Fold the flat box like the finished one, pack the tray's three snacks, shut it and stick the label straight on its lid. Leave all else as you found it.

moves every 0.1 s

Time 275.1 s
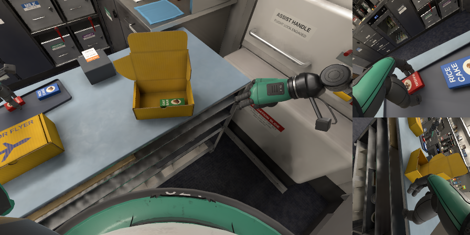C558 R559613332493594535400491502040t515520624i524574626m506574625r490540566l478539560e624546248 L337634353499600502573502432054t515487625i524419626m506417625r490460566l479461560e384567258 E504556

Lt500496500i500505500
Lt500496500i500505500m500505501
Lt500496500i500505500
Lt500496500i500506500
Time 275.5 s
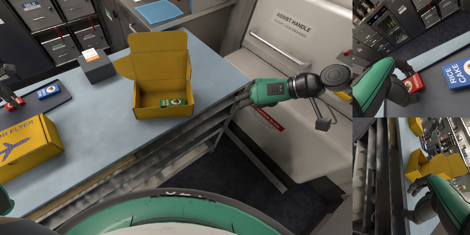C558 R559613332493594535400491502040t515520624i524574626m506574625r490540566l478539560e624546248 L337634353499600502573502432046t515482625i524423626m506419625r490460566l479461560e384567258 E504556

Lt500496500i500506500m500505500
Lt500496500i500503500m500505500
Lt500496500i500501500m500505500
Lt500501500m500505500
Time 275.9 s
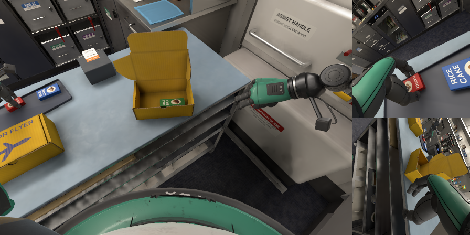C558 R559613332493594535400491502040t515520624i524574626m506574625r490540566l478539560e624546248 L337634353499600502574502432042t515479625i524425626m507420626r490460566l479461560e384567258 E504556

hold
Lm500506500
hold
hold
Lm500506500
hold
hold
Lm500506500
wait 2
Lm500506500
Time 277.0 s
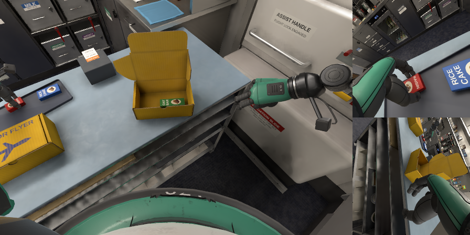C558 R559613332493594535400491502040t515520624i524574626m506574625r490540566l478539560e624546248 L337634353499600502573502432042t515482625i524426626m507423626r490460566l479461560e384567258 E504556

hold
Lm500506500
Lm500506500
Lm500506500
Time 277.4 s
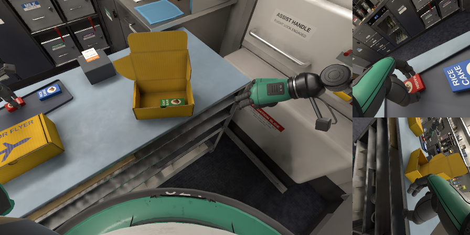C558 R559613332493594535400491502040t515520624i524574626m506574625r490540566l478539560e624546248 L337634353499600502573502432041t515482625i524425626m507425626r490460566l479461560e384567258 E504556

Lm499506500
Lm499506500
Lm500507500
Lm500507499
hold
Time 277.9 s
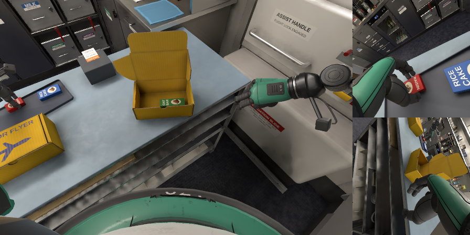C558 R559613332493594535400491502040t515520624i524574626m506574625r490540566l478539560e624546248 L337634353499600502573502432041t515483625i524425626m507428626r490460566l479461560e384566258 E504556

Lt501495499i500503499m500503499
Lt501490499i499506499m500504499r500500498l500500498
L501499498t501488498m499505499r500500497l501500497
L501488498t501490499
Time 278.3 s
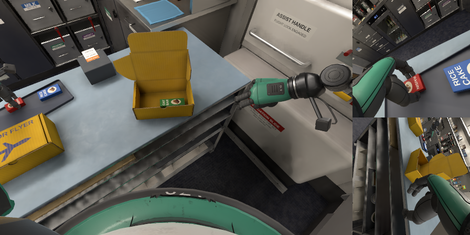C558 R559613332493594535400491502040t515520624i524574626m506574625r490540566l478539560e624545248 L338633353500600501573501432038t515480624i523428625m506427626r490460564l479461558e384566258 E504556

L500472499m499507498r500500497l501499497
L500455500i500504499r500500497
L500452500m500506498l500500498
L501459500r500500497l500500498
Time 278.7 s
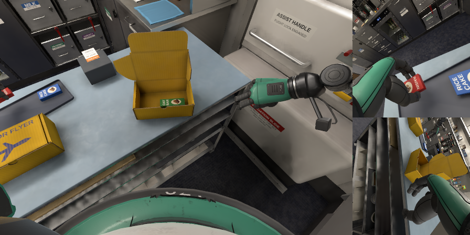C558 R559613332493594535400491502040t515520624i524574626m506574625r490540566l478539560e624546248 L338617353500600501574501432038t515481625i524428625m506428625r490460561l479460555e379560254 E504556

L501474500
L500488500m500505499r500499497l500499498
hold
Ll500499498
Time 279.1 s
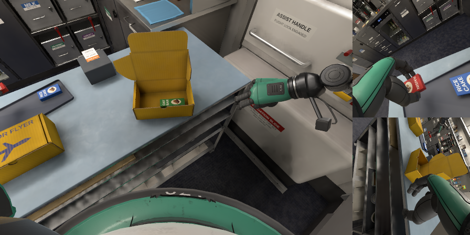C558 R559613332493594535400491502040t515520624i524574626m506574625r490540566l478539560e625546248 L338612353500600501574500432038t515481625i524428625m506428626r490459558l479459553e378557253 E504556

hold
L500498500r499499499
L501487500
L504475499500501500500e494485496
L523474496500505500500t500490498r500499499l500499499e490479487
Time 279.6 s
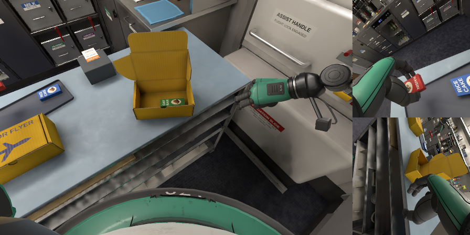C558 R559613332493594535400491502040t515520624i524574626m506574625r490540566l478539560e625545248 L338609353500600501574500432038t515481625i524428625m506428626r490458557l478459552e377555253 E504556

L545481494500509501500
L562493492500512501500
L567497492501514500500
L569501492501514500500
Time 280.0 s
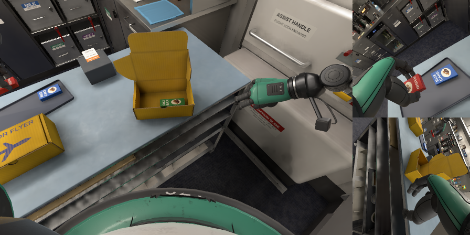C558 R559613332493594535400491502040t515520624i524574626m506574625r490540566l478539560e624546248 L360603350499600501562502422038t515481624i524428625m506428626r490458556l478458551e374550245 E504556

L569502492501514500500
L569502492501514500500
L569503492501515500500e501503497
L569502492501515500500e500498503
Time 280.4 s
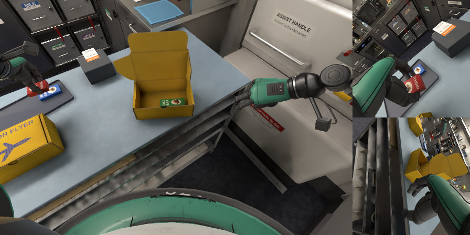C558 R559613332493594535400491502040t515520624i524574626m506574625r490540566l478539560e625546248 L388604347498600503545504411038t515481624i524428625m506428626r490458556l478458551e375554241 E504556

L569502492501515500500e499496508
L568502492501514500500e501501512
L569502492501514500500e506513515
L570501493501514500500
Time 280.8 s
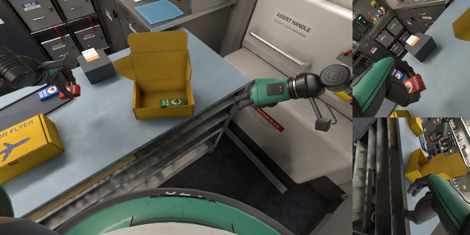C558 R559613332493594535400491502040t515520624i524574626m506574625r490540566l478539560e624546248 L415605344498600505527505404038t515481624i524428625m506428626r490458556l478458551e376555246 E504556

L572502495501514500500
L573503499501511500500t499491499r500499500
L574503503502508500500
L573503508502505499500
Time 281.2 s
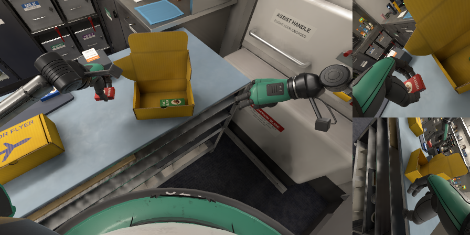C558 R559613332493594535400491502040t515520624i524574626m506574625r490540566l478539560e625546248 L445606343498600507511507401038t514481624i524428625m506428626r490457556l478458551e388573256 E504556

L571503512502503499500
L566506515
L558512516499500500500
L537525516495500499500
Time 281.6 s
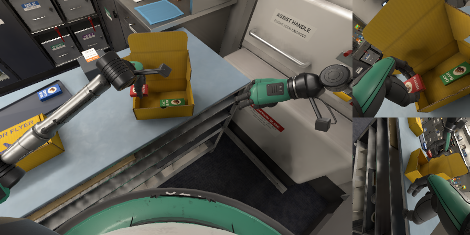C558 R559613332493594535400491502040t515520624i524574626m506574625r490540566l478539560e624546248 L472609349499600508509508401038t514481625i524428625m506428626r490457556l478458551e409586270 E504556

L516538514492500499500
L501545509493500499500
L498544504e502505494
L498537500e499504493
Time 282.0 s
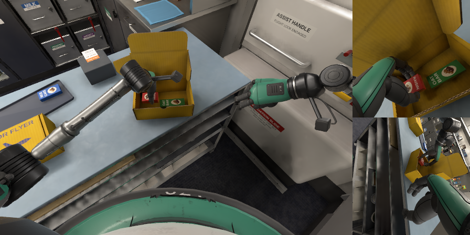C558 R559613332493594535400491502040t515520624i524574626m506574625r490540566l478539560e624546248 L476625352500600499509499400038t514481625i524428625m506428626r490457556l478458551e415588272 E504556

L498529499
L499519500
L499512500t501493499i500502500m500504499
L499506500t500498500i500501500m500501500
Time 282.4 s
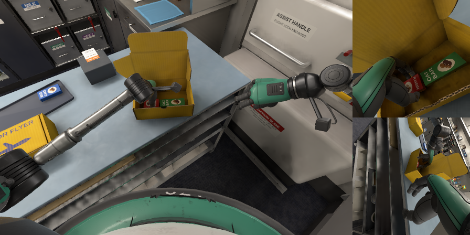C558 R559613332493594535400491502040t515520624i524574626m506574625r490540566l478539560e624546248 L476634352500600499509499400038t514481625i524428625m506428626r490457556l478458551e415590270 E504556

Lt500501500i500499500m500499500
Lt500501500m500498500
Lt500502500i500498500m500498500
Lt500502500i500497500m500498500
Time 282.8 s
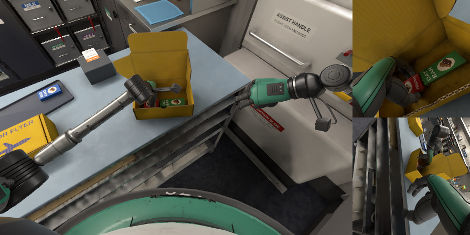C558 R559613332493594535400491502040t515520624i524574626m506574625r490540566l478539560e624546248 L476635352500600500509500400041t514483625i524427625m506426626r490457556l478458551e415590270 E504556

Lt500505500i500494500m500493500r500501501l500501501
Lt501505500i500493500m500493500r500500503l501503503
Lr500502506l501503504
Lr500501504l501501505
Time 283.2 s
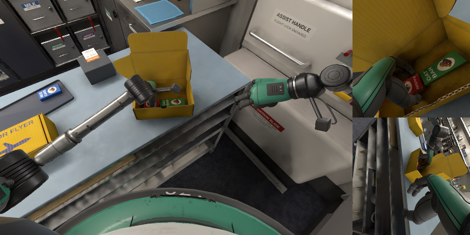C558 R559613332493594535400491502040t515520624i524574626m506574625r490540566l478539560e624546248 L476635352500600500509500400053t514488625i524420625m506419626r490458559l478460553e415590270 E504556

Lr500502506l500500504
Lr500501505l500500502
Lt500499499r500501503l500500502
Lr500500502
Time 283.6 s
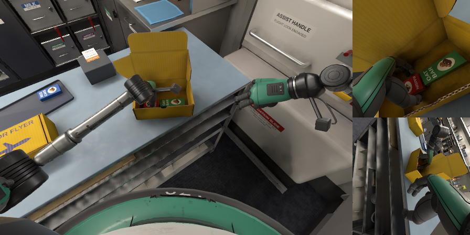C558 R559613332493594535400491502040t515520624i524574626m506574625r490540566l478539560e624546248 L476635352500600500509500400053t515487624i524419625m506419626r490460565l478461558e415590270 E504556

Ll500500502
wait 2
L500488499l501500501
L500475499
L500459499
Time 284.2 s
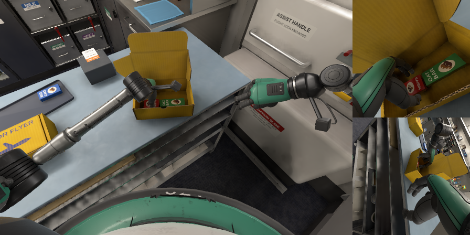C558 R559613332493594535400491502040t515520624i524574626m506574625r490540566l478539560e624546248 L476630352500600500509500400053t515487624i524419625m506419626r490460566l479461560e415589270 E504556

L498449497501500500500t500502500i500497500m500498499
L489446486504500501500t500508500i500492500m500492499
L475452475507500501500t500509501i500492501e467487486
L455469475506500501500i500494500m500494500e452481474
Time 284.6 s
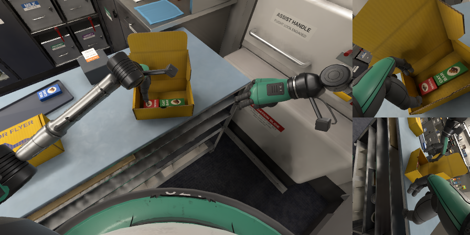C558 R559613332492594534400491502040t515520624i524574626m506574625r490540566l478539560e624546247 L471610347499600505509505401066t515493624i524413625m506413625r490460566l479461560e408586270 E504556

L438484482503500500500e445472466
L428496491500498500500e445465463
L425498498499497500500
L425499507498494500500
